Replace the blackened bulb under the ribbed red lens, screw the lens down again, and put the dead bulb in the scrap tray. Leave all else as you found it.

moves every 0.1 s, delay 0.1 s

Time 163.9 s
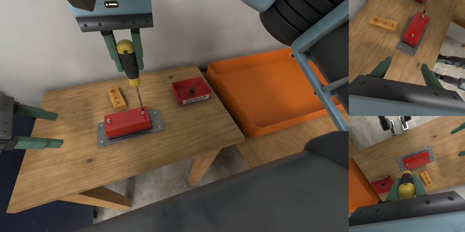C554 R479547317501600498408500461032e551519316 L430576294548582531555500416080e364531211

R500504500
R500508500500503500500
R500506500500529500500e505498500
R500505500500545500500e506496500
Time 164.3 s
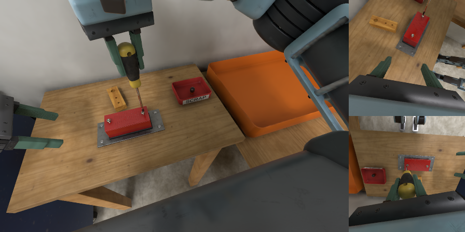C554 R479548317501600498410500457032e551519316 L430575294548582531555500416080e364531211

R500505500499552500500e507495500
R500505501499553500500
R500505501499554499500
R499505500499554499500
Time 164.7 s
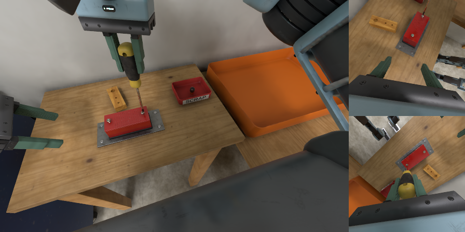C554 R479549317498600498406499533032e553517316 L430575294548582531555500416080e364531211

R500505500500554499500e504494499
R500505500499554499500e506492498
R500505500499554499500e505490497
R500505500499554499500
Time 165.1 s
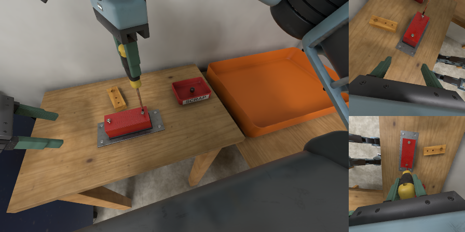C554 R479548317497600500458499591032e555513315 L430575294548582531555500416080e364531211

R500505500499554499500
R500505500499554500500
R500505500499554500500e502491497
R499505500499554500500e502489496
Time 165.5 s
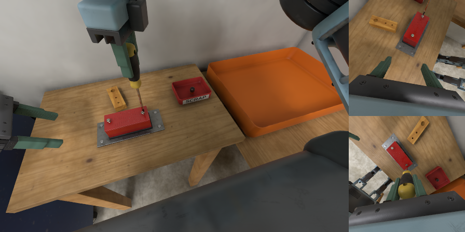C554 R479548317498600502535499594032e556509313 L430575294548582531555500416080e364531211

R499506500500554499500e500489495
R499506500500554500500e499489495
R499506500500555500500
R499506501499555500500
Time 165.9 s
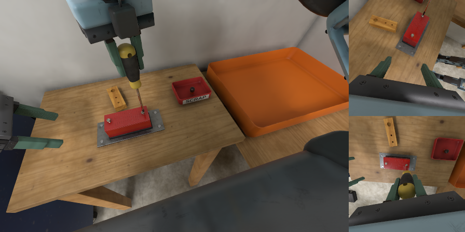C554 R479548316500600503592499540032e555504311 L430575294548582531555500416080e364531211

R499506501500554500500e499491495
R499506501500554500500e499489494
R499506501500554500500e499489494
R499506501501553500500e498490494
